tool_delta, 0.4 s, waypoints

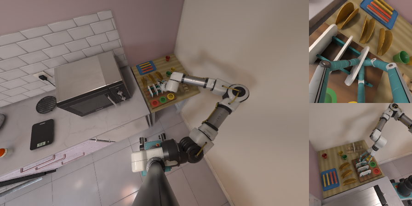R 54 852 531, -24 82 53, 89 -4 46, 3, tips 0 -9 199, 3 6 199, -5 5 199. Base. Camera 1814, 0 92 38, 100 0 0

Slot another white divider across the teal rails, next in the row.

R509501487500500500505t500496499i502502499m498502499 B500499500
